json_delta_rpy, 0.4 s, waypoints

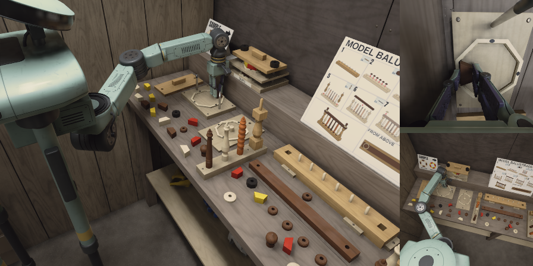R 818 205 48, 0 0 -100, -100 0 0, 25. Base. Camera 113 -821 763, 41 68 -61, 86 -51 0

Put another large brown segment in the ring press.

{"arm": {"position": {"x": 0.0, "y": -0.1, "z": 4.5}, "rotation": {"roll": -0.1, "pitch": 0.0, "yaw": 0.0}, "grip": 0.32}, "base": {"forward": -0.2, "left": -0.2, "turn_left": 0.0}}
